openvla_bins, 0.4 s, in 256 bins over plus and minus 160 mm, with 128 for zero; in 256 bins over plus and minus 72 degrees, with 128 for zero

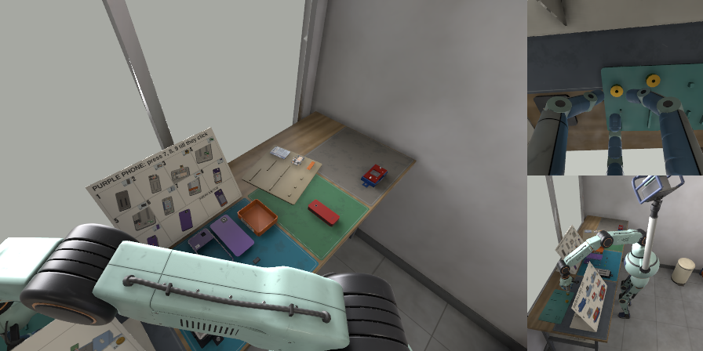R -545 367 604, 1 68 73, -99 12 -10, 36, tips 0 -26 147, 22 13 147, -23 13 146. Base. Camera 768, 0 -69 -72

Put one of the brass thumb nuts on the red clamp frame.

122 133 126 128 128 128 64 128 128 128 128 128 128 128 128 128 128 128 128
